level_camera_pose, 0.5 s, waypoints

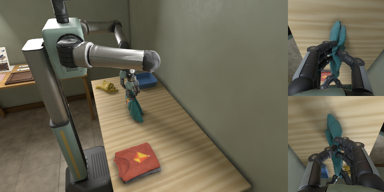R -75 681 975, 4 100 9, -94 6 -33, 0, tips 0 -5 142, 23 5 144, 0 12 147, -23 4 144. L -127 682 1112, 8 100 -5, 94 -6 34, 3, tips 0 7 142, 23 -6 144, 0 -14 147, -23 -7 145. Base. Camera 897, 0 57 82, 100 0 0
R481670494504600509406506467000t500500500i500500500m500500500r500500500 L468671528508600495594494534003t500500500i500500500m500500500r500500500 B500500500

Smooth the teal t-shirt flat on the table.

R483654494499600507406501466000t500505497i500501500m500492497 L470655529504600494594498535000t500494497m500508498r500501499
